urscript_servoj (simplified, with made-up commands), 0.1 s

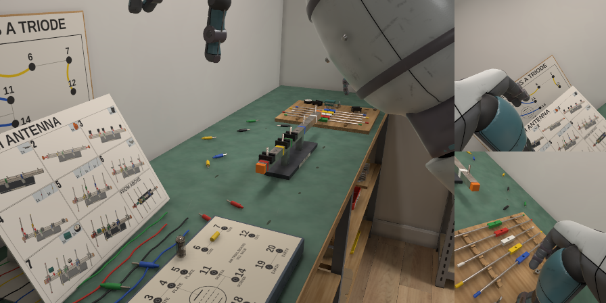R joints 102 93 -104 91 118 -37 -44, 573 -669 112, 3 2 -100, 91 41 4, 27, tips 21 25 153, 22 91 154, 9 54 93. L joints 34 58 28 114 69 -78 1, 625 548 453, 42 -7 -91, -89 16 -42, 119, tips 21 14 152, 30 -130 154, 6 -130 154. Torso joints 508. Base. Camera 286 1056 498, 42 -83 -37, -89 -46 0
right: servoj([1.7754, 1.6171, -1.8100, 1.5849, 2.0675, -0.6372, -0.7739])
right: rq_move(196)
right: set_thumb([0.021, 0.025, 0.153])
right: set_index([0.022, 0.091, 0.154])
right: set_middle([0.009, 0.054, 0.093])
left: servoj([0.5888, 1.0135, 0.4870, 1.9980, 1.2075, -1.3611, 0.0156])
left: rq_move(0)
left: set_thumb([0.021, 0.014, 0.152])
left: set_index([0.030, -0.130, 0.154])
left: set_middle([0.006, -0.130, 0.154])
set_torso([0.508])
set_base([0.000, 0.000, 0.0000])

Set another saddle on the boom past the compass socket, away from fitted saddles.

right: servoj([1.7505, 1.5906, -1.8383, 1.4667, 2.2355, -0.6549, -0.9972])
right: rq_move(195)
right: set_middle([0.009, 0.055, 0.093])
left: servoj([0.5879, 1.0131, 0.4882, 1.9978, 1.2080, -1.3617, 0.0151])
left: set_thumb([0.021, 0.013, 0.152])
